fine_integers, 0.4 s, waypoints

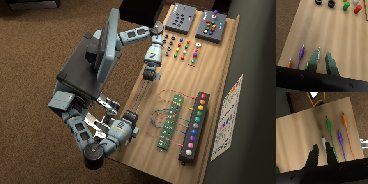R 395 -238 54, 1 -34 -94, -100 3 -2, 20. L 395 292 55, 4 62 -79, 100 -4 1, 21. Base. Camera 612 -593 1396, -18 45 -87, 93 36 -1
39455,-23762,5395,20051,-20639,3723,1997,39533,29181,5518,-18798,-18089,-6636,2056,0,0,0

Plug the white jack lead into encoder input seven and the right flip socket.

39037,-24319,5082,20066,-20188,3860,1997,38867,29398,5113,-18418,-18346,-6635,2056,2,-1,1
